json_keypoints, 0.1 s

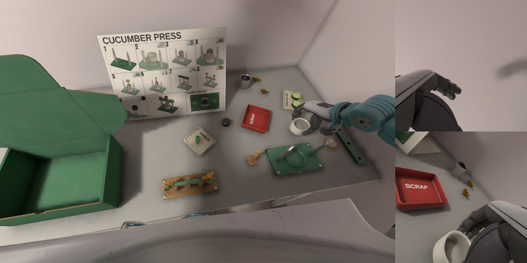R 416 -418 57, 0 0 -100, 100 7 0, 51, tips 16 13 124, 21 78 125, 4 79 125. L 580 61 601, 42 -11 -90, -87 22 -44, 96, tips 15 12 123, 21 -106 124, 4 -106 125. Base. Camera 125 -8 561, 52 -6 -85, -12 -99 0
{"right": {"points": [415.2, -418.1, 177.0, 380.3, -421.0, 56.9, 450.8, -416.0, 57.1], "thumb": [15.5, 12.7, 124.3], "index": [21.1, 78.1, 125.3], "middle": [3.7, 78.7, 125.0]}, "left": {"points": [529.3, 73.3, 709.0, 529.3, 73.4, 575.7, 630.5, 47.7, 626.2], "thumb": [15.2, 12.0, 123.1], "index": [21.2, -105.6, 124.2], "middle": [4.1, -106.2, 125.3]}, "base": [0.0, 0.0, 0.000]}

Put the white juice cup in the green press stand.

{"right": {"points": [389.1, -383.5, 188.0, 362.5, -390.3, 67.9, 416.4, -376.2, 68.1], "thumb": [16.5, 31.9, 121.3], "index": [20.4, 64.6, 123.3], "middle": [4.1, 71.4, 123.4]}, "left": {"points": [528.8, 73.2, 709.2, 528.9, 73.3, 575.9, 630.1, 47.6, 626.4]}, "base": [0.0, -0.2, 0.000]}
